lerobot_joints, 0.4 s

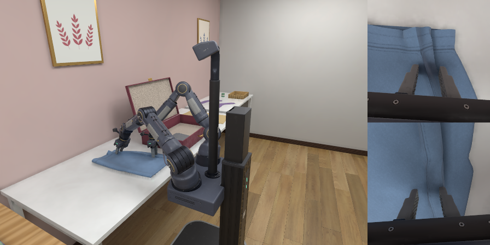R joints -24 41 -6 104 -22 43 24, 439 -81 812, 0 0 -100, 21 -98 0, 35. L joints -30 70 -20 57 -16 36 31, 701 -3 813, 47 0 -88, 0 -100 0, 34. Torso joints 443. Base. Camera -434 1040 1501, 47 -83 -31, -87 -49 -2
{"right_j1.pos": -23.7, "right_j2.pos": 41.2, "right_j3.pos": -6.5, "right_j4.pos": 104.5, "right_j5.pos": -21.9, "right_j6.pos": 43.2, "right_j7.pos": 23.6, "right_grip.pos": 32, "left_j1.pos": -29.6, "left_j2.pos": 69.7, "left_j3.pos": -20.4, "left_j4.pos": 57.1, "left_j5.pos": -15.9, "left_j6.pos": 36.3, "left_j7.pos": 31.5, "left_grip.pos": 31, "t1.pos": 443.4, "forward.pos": 0.0, "left.pos": 0.0, "turn_left.pos": 0.0}

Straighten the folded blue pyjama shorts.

{"right_j1.pos": -23.3, "right_j2.pos": 42.7, "right_j3.pos": -6.8, "right_j4.pos": 104.9, "right_j5.pos": -22.3, "right_j6.pos": 41.2, "right_j7.pos": 23.9, "right_grip.pos": 32, "left_j1.pos": -29.3, "left_j2.pos": 70.6, "left_j3.pos": -20.5, "left_j4.pos": 57.1, "left_j5.pos": -15.9, "left_j6.pos": 35.3, "left_j7.pos": 31.7, "left_grip.pos": 31, "t1.pos": 443.3, "forward.pos": 0.0, "left.pos": 0.0, "turn_left.pos": 0.0}
